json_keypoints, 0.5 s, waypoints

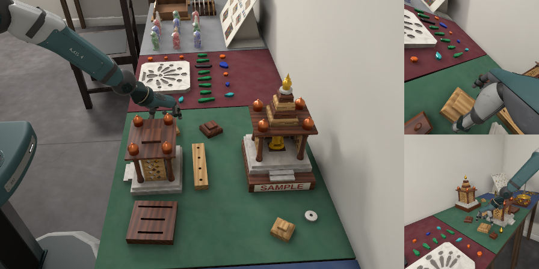R 555 262 54, -3 11 -99, 95 30 1, 59, tips 15 -4 125, 15 97 125, 6 43 74. Base. Camera 685 -630 766, -1 75 -66, 100 -2 -4
{"arm": {"points": [558.0, 249.4, 173.1, 517.0, 250.0, 53.5, 592.6, 274.0, 54.0], "thumb": [14.9, -4.0, 124.7], "index": [15.3, 97.2, 125.3], "middle": [6.0, 43.4, 74.3]}, "base": [0.0, 0.0, 0.000]}

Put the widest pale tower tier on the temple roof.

{"arm": {"points": [559.7, 248.6, 136.2, 517.8, 249.4, 17.0, 593.2, 272.8, 16.8], "thumb": [15.0, -4.0, 124.7], "index": [15.3, 97.5, 125.2], "middle": [6.0, 43.4, 74.4]}}
